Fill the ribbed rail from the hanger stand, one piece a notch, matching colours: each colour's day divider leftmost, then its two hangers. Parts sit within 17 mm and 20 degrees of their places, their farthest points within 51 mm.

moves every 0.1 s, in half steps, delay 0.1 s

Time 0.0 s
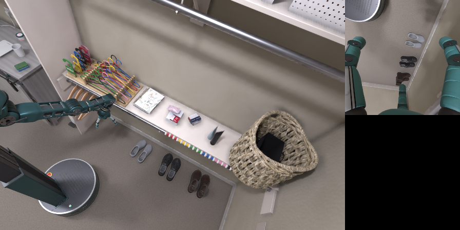C556 R413848455500600500571500570148t500416653i573542653m427542653e380765428

hold
R497504503503498500500t500506500i495497500m505497500
R494508511507492501500t500512500i490494500m510494500
R488514518514486501500t500511500i490494500m510494500
R482520526520480501500t500509500i491495500m509495500
R473524527524474502500t500506500i491495500m509495500
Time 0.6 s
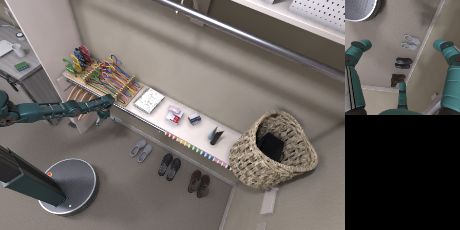C556 R412850458499600507566495575128t500428653i562536653m438536653e378768427

R470520527527472501500t500505500i491495500m509495500
R466516526528470500500t500505500i491495500m509495500
R463512524527470499500t500507500i491495500m509495500
R458508523527470499500t500508500i491495500m509495500
R455504521526470500500t500508500i490494500m510494500
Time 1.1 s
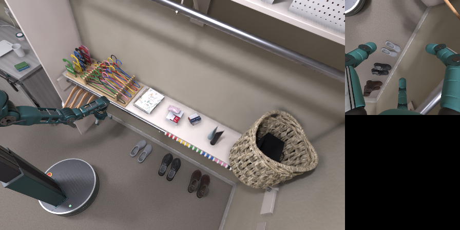C556 R403854465494595529545476586101t500437653i549529653m451529653e368780420

R452502518526470500500t500508500i490494500m510494500
R451498517527470499500t500508500i490494500m510494500
R447492514527470499500t500508500i490494500m510494500
R443486513527470499500t500508500i489494500m511494500
R440482511527470499500t500511500i489494500m511494500
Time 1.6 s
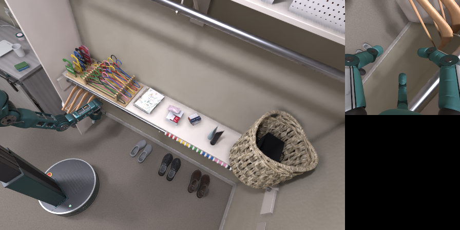C556 R391853470486588546524458587074t500449653i536521653m464521653e357790412

R437478511527470499500t500512500i489493500m511493500
R436474510527470499500t500513500i489493500m511493500
R433470510527470499500t500513499i489494499m511494499
R431466509527470499500t500513499i494497499m506497499
R431462509525470497500t500513500i495497500m505497500
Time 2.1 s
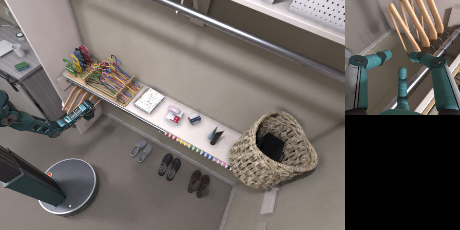C556 R373846473471574561498436577033t500469653i519511653m481511653e346797404

R427458508524468499500t500511500
R425456507524468499500t500504498i491495496m509495496
R423454507527468499500t500502500i499500500m501500500
R421450506527468499500t500502500
R418448503524468499500t500502501
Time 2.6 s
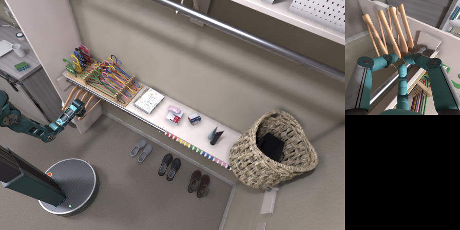C556 R353834475455560566477421557017t500480652i513508651m487508651e338800397

R418448500524468499500
R415446501526468500500
R415444501526468500500
R416444499524468499500
R414442498524468499500
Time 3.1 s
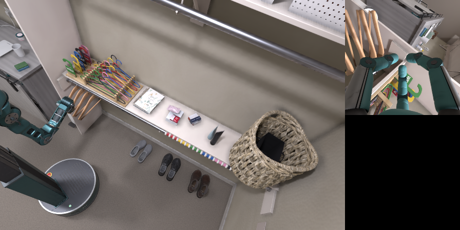C556 R331820475437547562464412530019t500482652i515509653m485509653e332802392

R411442495526468500500
R411440493526468500500
R412440491524468499500
R414440489524468499500
R414440489526468500500
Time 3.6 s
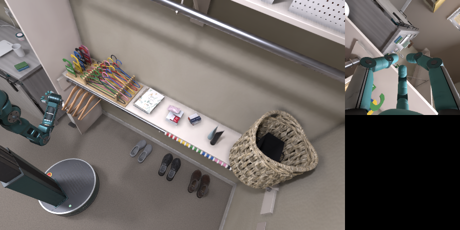C556 R310806474423537552458409502019t500482652i515509653m485509653e329802390

R413438487524468502500
R414440485523468500500
R420442482521470499500
R433452482518474499500
R453466485514482501500
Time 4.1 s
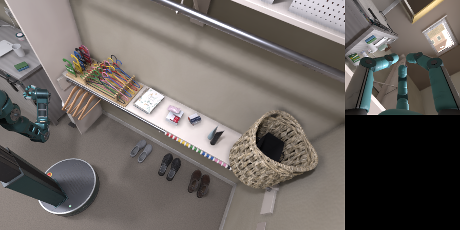C556 R285789469410528534462413470019t500482652i515509653m485509653e327802394

R473482492509490502500
R491492495
hold
hold
R500500500
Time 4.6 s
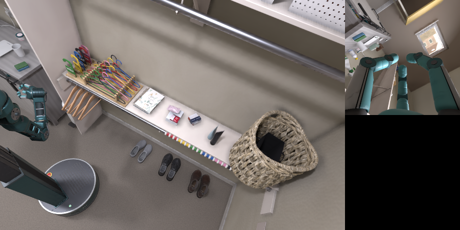C556 R280785467408525530464414463019t500482652i515509653m485509653e326801396

R500506500
R500520500e500518500
R500536500e500536503
R500540500e499546507
R500532500e501536506
R500518500e500520503
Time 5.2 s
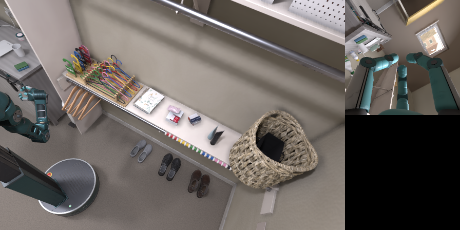C556 R280791467408526530464414463019t500482652i515509653m485509653e326807396

hold
R500500500
hold
hold
hold
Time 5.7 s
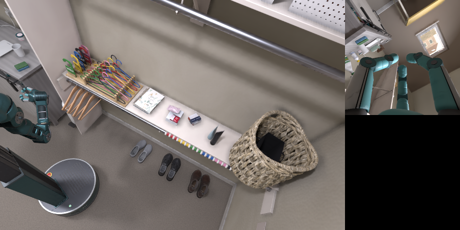C556 R280794467408525530464414463019t500482652i515509653m485509653e326810396

B501500497
B502500490
B504500480
B506500470
B508500461
R504500501 B509500453
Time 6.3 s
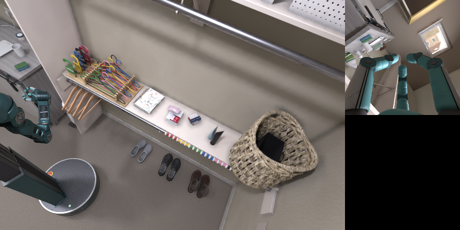C556 R286794469410526534462414465019t500482652i515509653m485509653e329810396

B510499446
B512499439
B514499433
B515499428
B515499423
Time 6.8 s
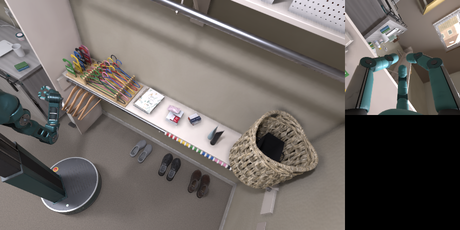C556 R311794476418526551456414473019t500482652i515509653m485509653e339810396

B516499419
B517499416
R501500498 B518499414
B517498413
B517498412
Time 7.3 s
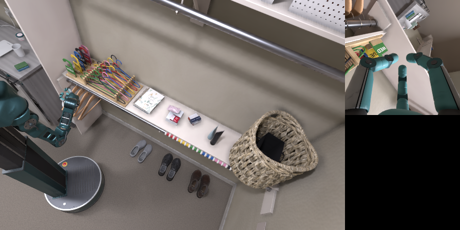C556 R350794476436526573450414486019t500482652i515509653m485509653e353810392

B517498414
B517498417
B516499421
B515499425
B514499429
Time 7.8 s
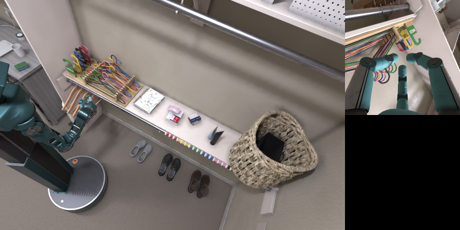C556 R388794465461525589449414502019t500482652i515509653m485509653e365810384

B513499435
B512499441
B511499448
R499500502 B509499456
B507499466
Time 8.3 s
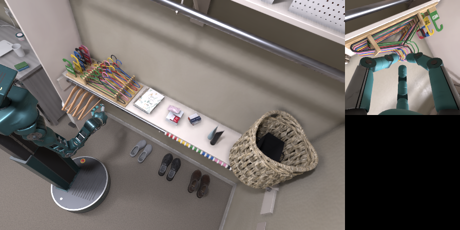C556 R412794450480525595450414513019t500482652i515509653m485509653e373810375

R497500503 B505499474
B503500483
R496498502 B501500491
hold
R499500502
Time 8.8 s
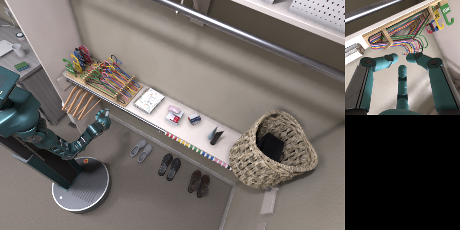C556 R422794442490525596452414518019t500482652i515509653m485509653e375810372

hold
hold
hold
R489496514503496497500
R478494531503490493500
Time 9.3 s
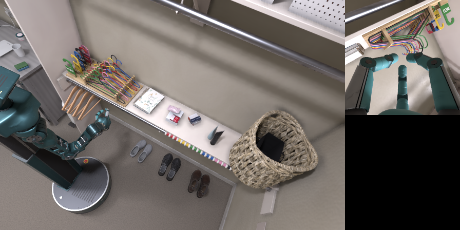C556 R421794442490525596452414518019t500482652i515509653m485509653e375810372

R460490553507482488500
R446484570511476483500
R436482579512472482500
R432480584513470480500
R430480584513470480500
